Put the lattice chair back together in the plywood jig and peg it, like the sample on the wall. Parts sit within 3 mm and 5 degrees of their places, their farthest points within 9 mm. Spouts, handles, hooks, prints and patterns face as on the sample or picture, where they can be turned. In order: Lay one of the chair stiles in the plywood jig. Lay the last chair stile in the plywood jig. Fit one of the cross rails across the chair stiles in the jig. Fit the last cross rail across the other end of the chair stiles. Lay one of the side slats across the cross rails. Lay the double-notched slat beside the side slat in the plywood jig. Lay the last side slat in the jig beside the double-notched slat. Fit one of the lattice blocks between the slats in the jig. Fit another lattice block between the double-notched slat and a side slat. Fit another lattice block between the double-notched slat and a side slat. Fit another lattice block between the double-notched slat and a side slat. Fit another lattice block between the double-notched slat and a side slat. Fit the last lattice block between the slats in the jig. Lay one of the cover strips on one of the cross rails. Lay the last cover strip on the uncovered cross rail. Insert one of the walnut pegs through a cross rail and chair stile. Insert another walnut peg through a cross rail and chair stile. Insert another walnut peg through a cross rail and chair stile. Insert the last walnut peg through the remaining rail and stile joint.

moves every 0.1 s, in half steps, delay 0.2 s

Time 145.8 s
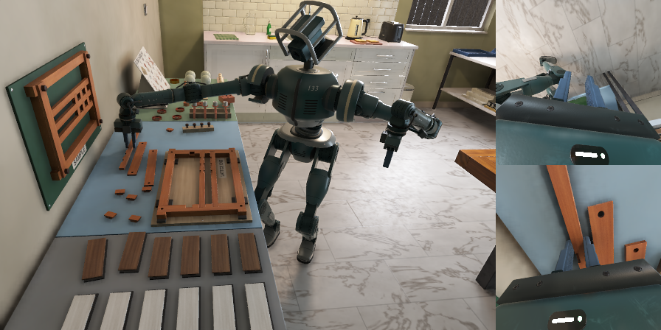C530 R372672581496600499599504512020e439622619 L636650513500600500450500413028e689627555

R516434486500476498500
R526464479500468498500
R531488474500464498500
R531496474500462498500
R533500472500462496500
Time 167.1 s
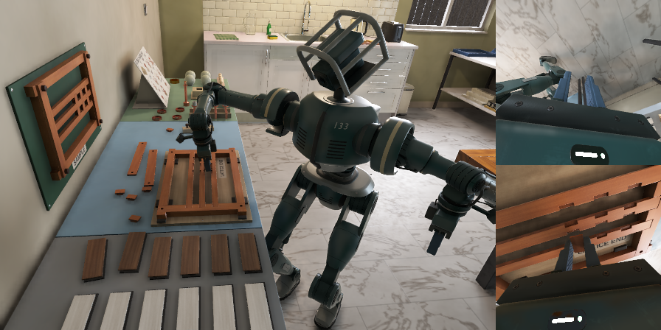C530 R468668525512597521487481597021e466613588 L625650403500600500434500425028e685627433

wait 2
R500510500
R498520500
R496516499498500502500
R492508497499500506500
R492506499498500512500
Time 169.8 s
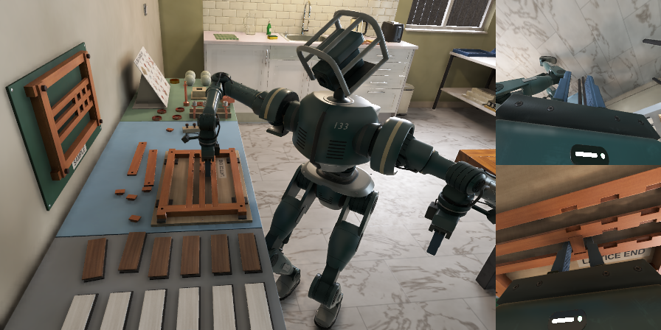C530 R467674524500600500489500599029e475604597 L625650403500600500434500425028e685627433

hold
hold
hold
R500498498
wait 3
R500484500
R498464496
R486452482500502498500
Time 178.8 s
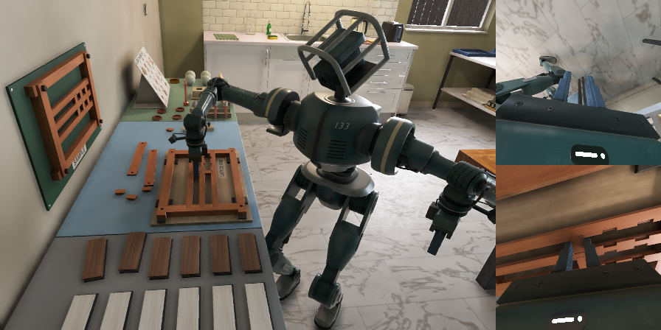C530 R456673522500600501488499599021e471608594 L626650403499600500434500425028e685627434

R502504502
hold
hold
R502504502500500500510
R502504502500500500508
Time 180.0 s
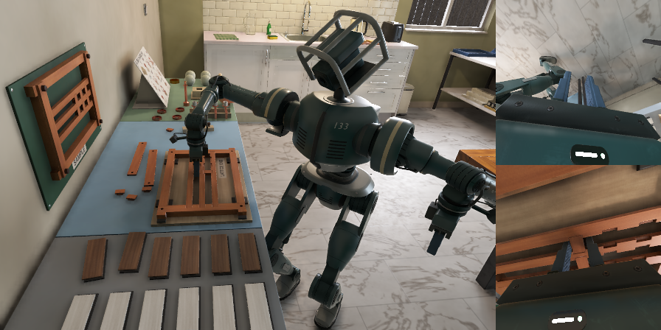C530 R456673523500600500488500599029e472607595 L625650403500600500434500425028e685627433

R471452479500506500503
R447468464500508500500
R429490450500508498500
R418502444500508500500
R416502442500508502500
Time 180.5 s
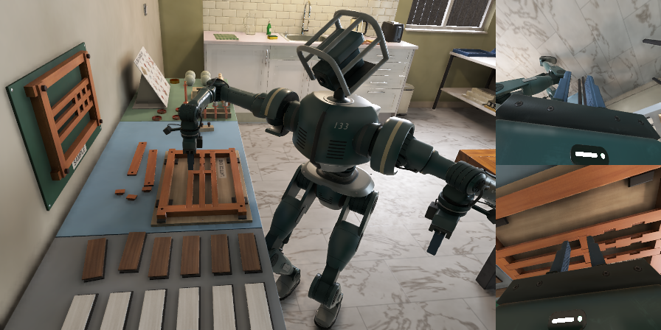C530 R447663516500600500493500600032e466613587 L625650403499600500434500425028e685627433

R416502442500510500500e464528422
R414502442500510500500
R414502442500508502500
R416504442500508502500
R416508444500508502500
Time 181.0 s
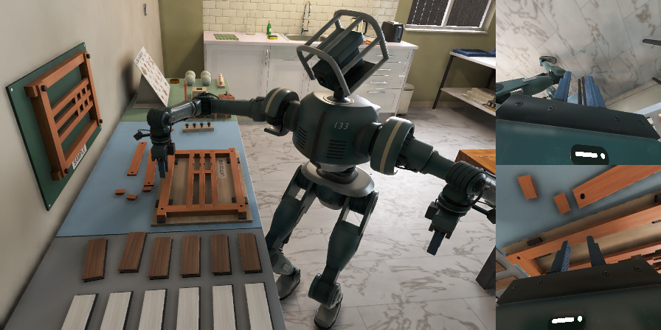C530 R422663499500600500502500600032e456621564 L625650403500600500434500425028e685627434

R419516446500508502500
R436534458500508502500
R456546471500506502500
R474540485499504504500
R489528495
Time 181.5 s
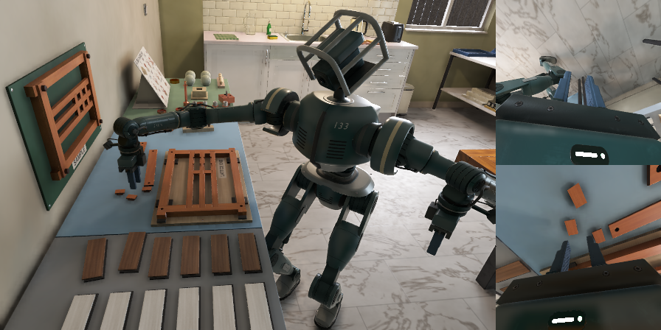C530 R403669486500600500509500600032e454623541 L625650403500600500434500425028e685627434

hold
hold
R500500500
hold
hold
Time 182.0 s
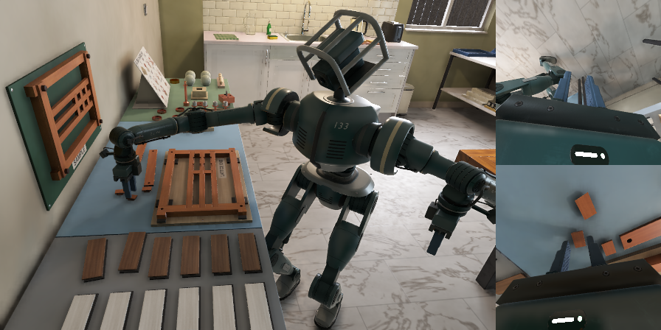C530 R402673485499600500510500600032e454625540 L625650403500600500434500425028e685627434

R500502500
R502506500502498500500
R502514502
R500520502
R500520500
R500516498
hold
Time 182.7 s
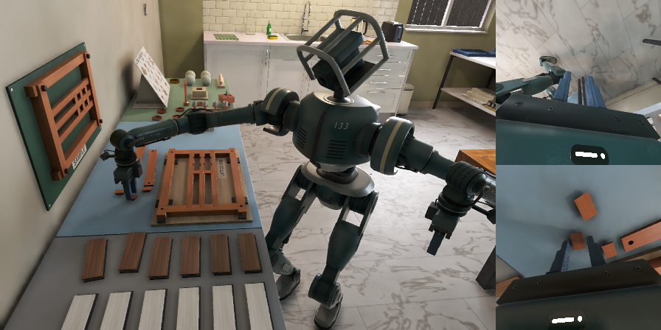C530 R402676486499600501509499600032e454626540 L625650403500600500434500425028e685627434

R500502500
R500500500500500500480
hold
hold
hold
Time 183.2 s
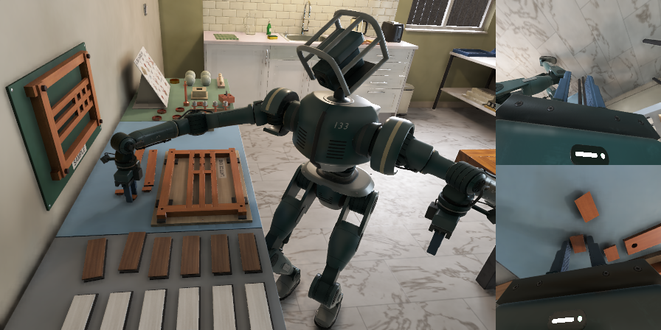C530 R402678485499600501509500600026e454626540 L625650403500600500434500425028e685627434

hold
hold
R502482500
R504462501
R514438512498498498500
R528426529496496497500
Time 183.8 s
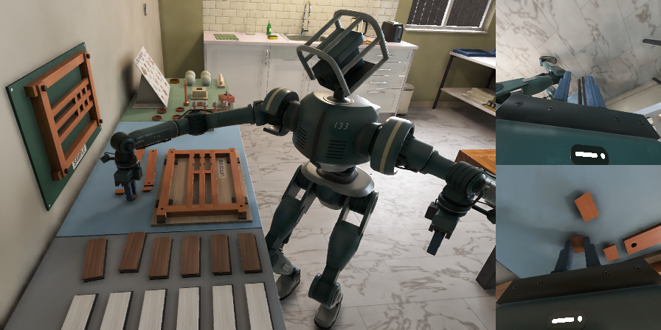C530 R403675485499600501509500600021e454625540 L625650403500600500434500425028e685627434

R549444550493494495500
R569474568493492493500
R578494577493492491500
R580498577493492491500
R582498576491492493500
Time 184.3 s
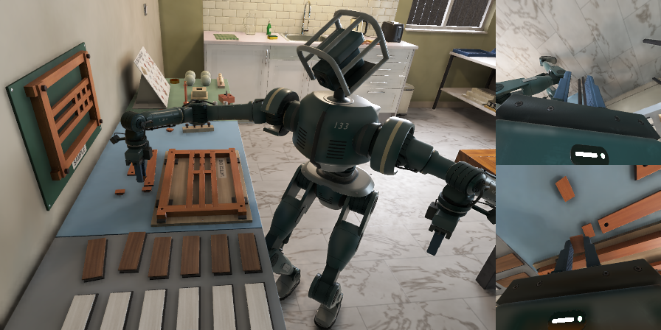C530 R415662498502600495504504600021e456622564 L625650403500600500434500425028e685627434

R582500576491492493500
R582500578491492491500
R580500577493490491500
R580500577491490493500e575436583
R578502575491492493500e580444573
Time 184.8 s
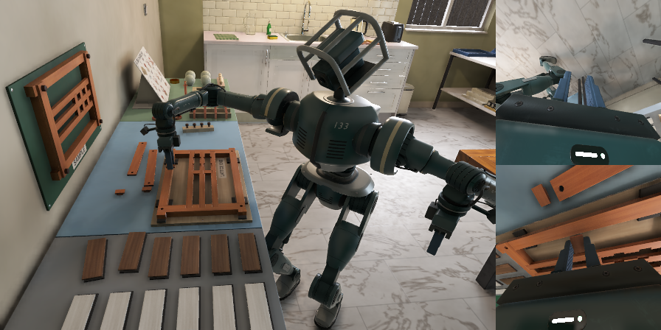C530 R440663521511599488496513599021e470608593 L625650403500600500434500425028e685627434

R564512563493492493500e569458556
R548524546495494495500
R525528525
R509524511498498498500
R500514502
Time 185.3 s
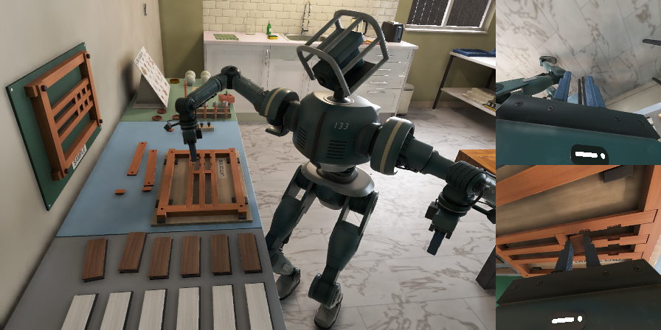C530 R455666535516597483491519598021e486598606 L625650403500600500434500425028e685627433

hold
hold
hold
hold
R500510500502500502500
R498518500
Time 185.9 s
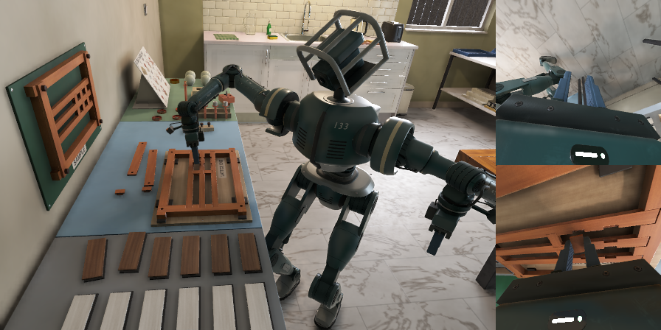C530 R455669536516597482490520598021e486598606 L625650403500600500434500425028e685627433

R494516501500500502500
R492508499499500506500
R492506499498502514500
R492508503498502520500
R491508507498502518500
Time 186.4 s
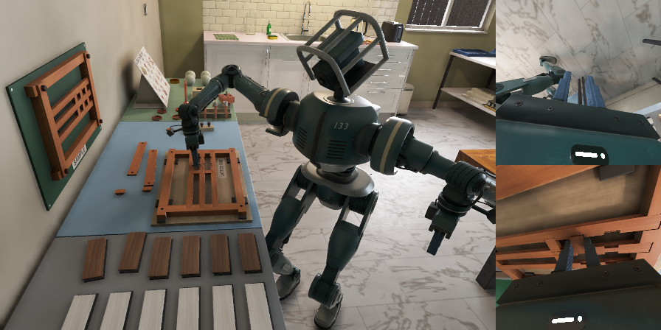C530 R455672535511598482490519598021e486597606 L625650403499600500434500425028e685627433

R491506509499502512500
R491506507
R491510505504502503500
R490514503517500504500
R490516501527500505500
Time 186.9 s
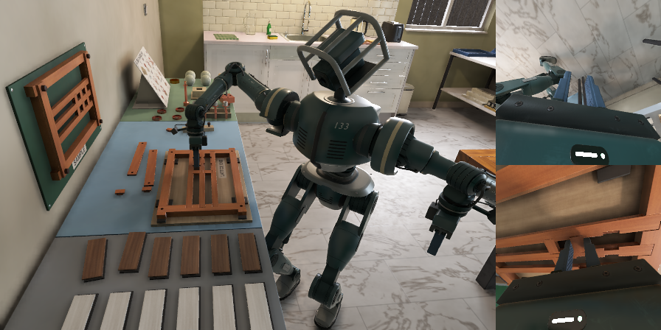C530 R455673536503599483489517598021e489595607 L626650403499600500434500425028e685627433

R490520499525502505500
R492522499517502504500
R498514498
R504508500502500502500
R504506500
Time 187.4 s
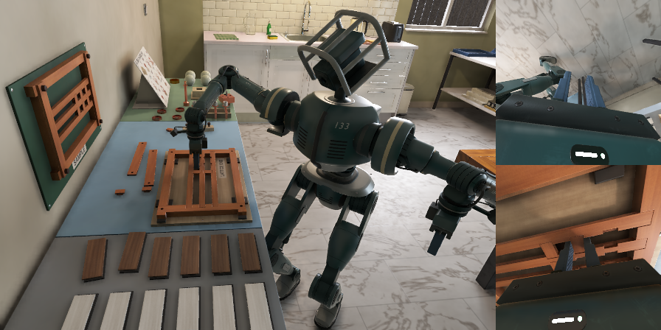C530 R455673536500600500489500599021e482598603 L625650403499600500434500425028e685627434

R504506500
hold
hold
R504506500500500498510
R504506500500500498508
hold
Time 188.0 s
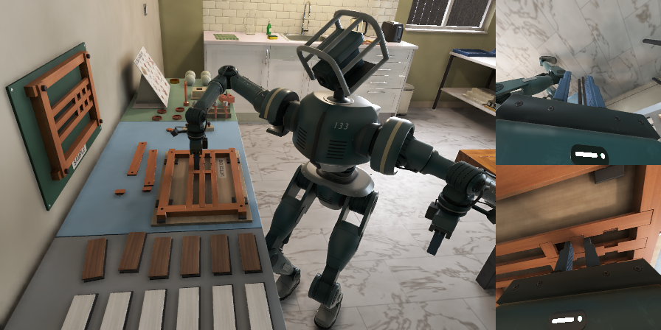C530 R455673536500600500489500599022e482598603 L625650403499600500434500425028e685627433

hold
hold
hold
R500484500
R498466498
R485450490
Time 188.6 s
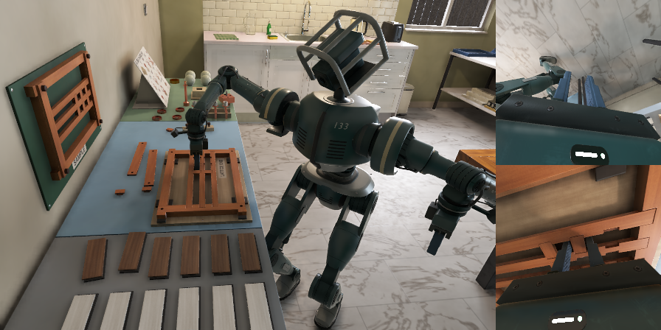C530 R455673536500600500489500599029e482598603 L625650403500600500434500425028e685627433

R469448480500500500503
R445468464500498500500
R425490451
R416500444500498500500
R414502442500498500500
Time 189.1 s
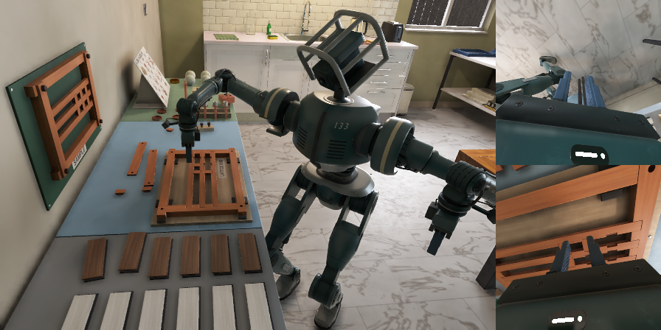C530 R443663529500600500487500599032e474604597 L625650403500600500434500425028e685627433

R414502442500496502500
R412504442
R412504444500498502500e459540414
R412502442e464532406
R412500442498496502500e467524397
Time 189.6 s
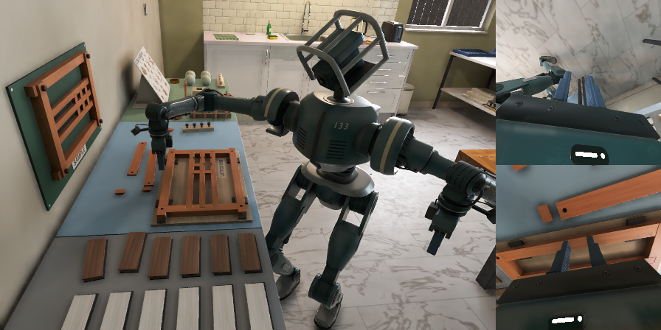C530 R417663511500600500485500599032e460620575 L625650403500600500434500425028e685627433

R414506442e475514394
R417508446500498502500
R421510449500498502500
R434524458500496504500
R450544468
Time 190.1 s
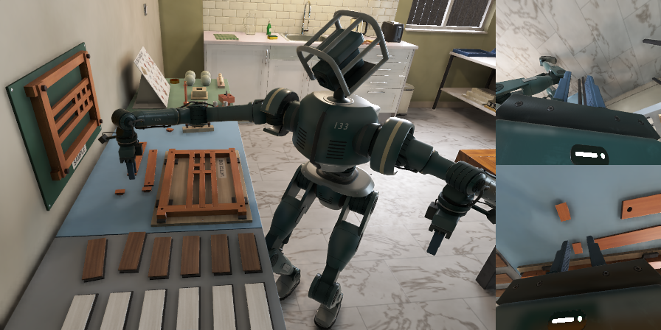C530 R395664496500600499482501598032e454622545 L625650403500600500434500425028e685627433

R468546482
R485532494
R494516501
hold
hold
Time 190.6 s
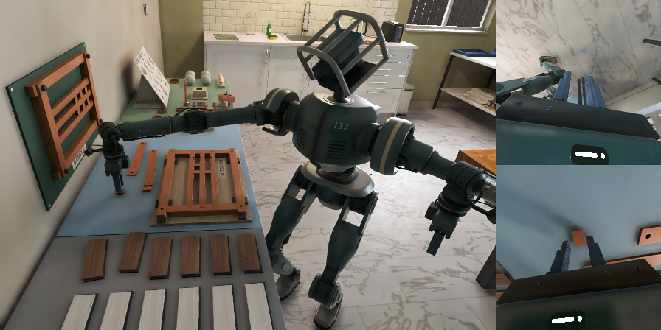C530 R389673493499600499481500598032e455622531 L625650403500600500434500425028e685627433

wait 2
R500502502500498500500
R498504502
R498512500
R500520500
R500520500
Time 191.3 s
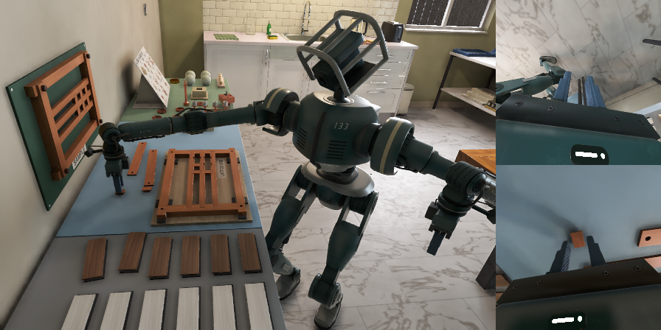C530 R389673493498600499480500598032e455622531 L625650403500600500434500425028e685627433

R500514500
hold
R500502500
hold
R500500500500500500480
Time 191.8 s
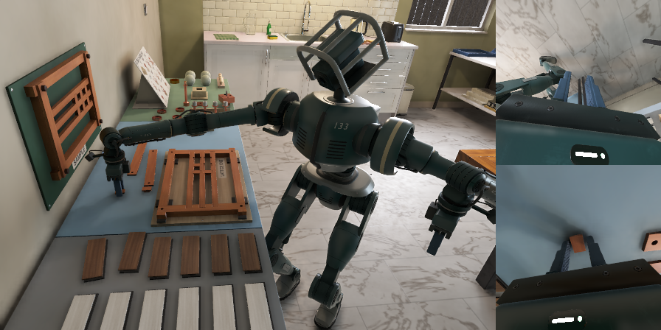C530 R389677493498600499480500598032e455624531 L625650403500600500434500425028e685627433

hold
hold
hold
hold
hold
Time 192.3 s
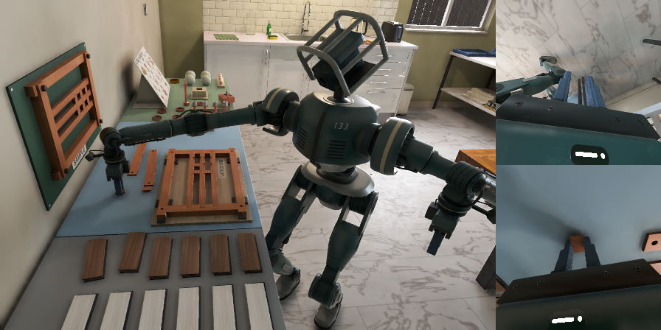C530 R389677493498600499480500598021e455624531 L625650403500600500434500425028e685627433

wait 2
R500484500
R502464500
R516434498
R536418496
R562438494
R582470494
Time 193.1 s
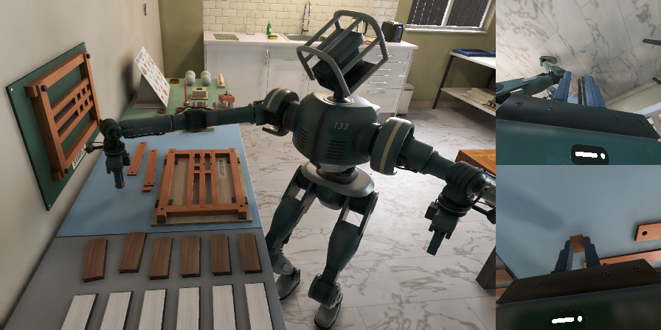C530 R393664493498600499480500598021e454621538 L625650403500600500434500425028e685627433

R596490492
R606496493
R608500491
R602500491
R578500492502498498500
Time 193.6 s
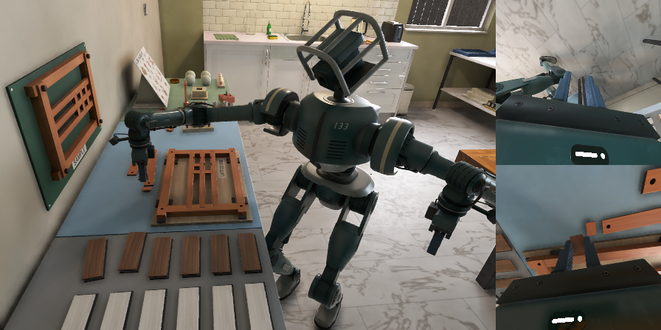C530 R422661490498600500480500598021e455624555 L625650403500600500434500425028e685627433

R548502496
R522502497500500498500
hold
hold
hold
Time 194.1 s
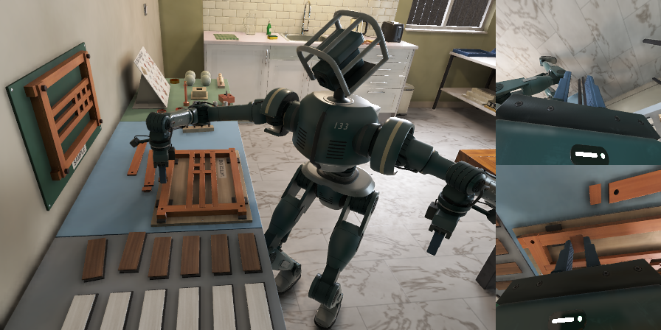C530 R431661490499600500480500598021e455625559 L625650403500600500434500425028e685627433

B497497494
B491490481
B484482468
B481479463
B483482468
B490490481
